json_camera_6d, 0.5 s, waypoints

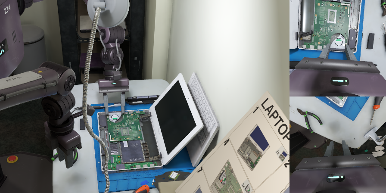R -228 183 1085, -4 80 59, 68 46 -57, 26. L -113 53 1425, 4 98 17, -99 6 -14, 49. Base. Camera 916, 4 -81 -59
{"right": {"position": [-0.228, 0.183, 1.085], "rotation": [0.732, -0.383, 0.563, 0.680, 0.456, -0.574], "gripper": 0.026}, "left": {"position": [-0.113, 0.053, 1.425], "rotation": [0.149, 0.167, -0.975, -0.988, 0.063, -0.140], "gripper": 0.049}, "base": [0.000, 0.000, 0.000]}

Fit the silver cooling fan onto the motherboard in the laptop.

{"right": {"position": [-0.228, 0.183, 1.085], "rotation": [0.732, -0.383, 0.563, 0.680, 0.456, -0.574], "gripper": 0.026}, "left": {"position": [-0.112, 0.053, 1.424], "rotation": [0.151, 0.167, -0.974, -0.988, 0.058, -0.143], "gripper": 0.064}, "base": [0.000, 0.000, 0.000]}
